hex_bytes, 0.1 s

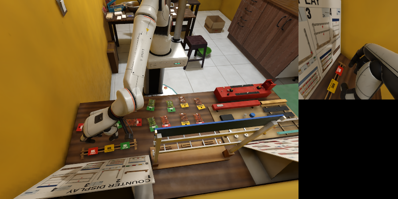R -214 610 227, -9 100 -3, -98 -10 -18, 36, tips 22 27 165, 22 107 166, 8 62 105, -14 57 94, -30 55 85. Base. Camera 743, 1 79 61, 100 -1 0

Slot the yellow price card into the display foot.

7FC7DA90E845805808BB1800800800800800800800800800800800800800800800800800800
